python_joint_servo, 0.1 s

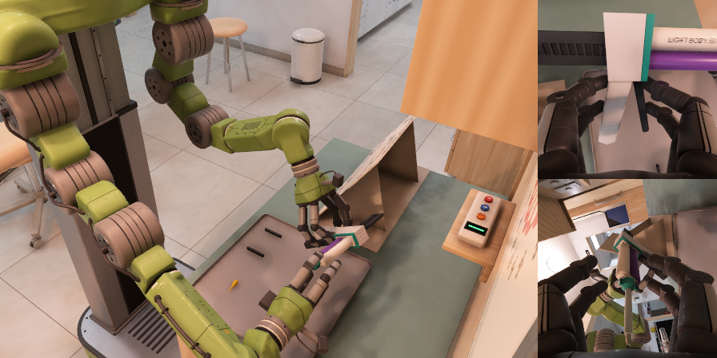R joints 10 28 41 8 130 -122 133, 617 -44 914, 3 100 -1, -24 0 -97, 60, tips 19 -43 147, 18 33 147, -18 34 147, -18 -35 147. L joints -9 -30 80 68 156 97 -120, 575 90 883, 57 -20 -80, -22 -97 8, 34, tips 19 22 144, 18 -28 147, -18 -36 147, -18 30 145. Torso joints 612. Base. Camera 850 -582 1597, -43 66 -61, 83 55 0
right.servo_j([0.181, 0.486, 0.714, 0.143, 2.266, -2.134, 2.315])
right.gripper.move(0.060)
right.move_thumb(0.019, -0.043, 0.147)
right.move_index(0.018, 0.033, 0.147)
right.move_middle(-0.018, 0.034, 0.147)
right.move_ring(-0.018, -0.035, 0.147)
left.servo_j([-0.165, -0.531, 1.403, 1.186, 2.729, 1.692, -2.094])
left.gripper.move(0.034)
left.move_thumb(0.019, 0.022, 0.144)
left.move_index(0.018, -0.028, 0.147)
left.move_middle(-0.018, -0.036, 0.147)
left.move_ring(-0.018, 0.030, 0.145)
torso.move(0.612)
base.move(0.000, 0.000, 0.000)

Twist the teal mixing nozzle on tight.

right.servo_j([0.181, 0.479, 0.717, 0.156, 2.259, -2.132, 2.287])
right.gripper.move(0.046)
right.move_thumb(0.019, -0.033, 0.147)
right.move_index(0.018, 0.028, 0.147)
right.move_middle(-0.018, 0.029, 0.147)
right.move_ring(-0.018, -0.030, 0.147)
left.servo_j([-0.164, -0.534, 1.404, 1.189, 2.731, 1.691, -2.094])
left.gripper.move(0.019)
left.move_thumb(0.019, -0.005, 0.130)
left.move_index(0.017, 0.014, 0.127)
left.move_middle(-0.019, 0.009, 0.129)
left.move_ring(-0.019, -0.008, 0.129)
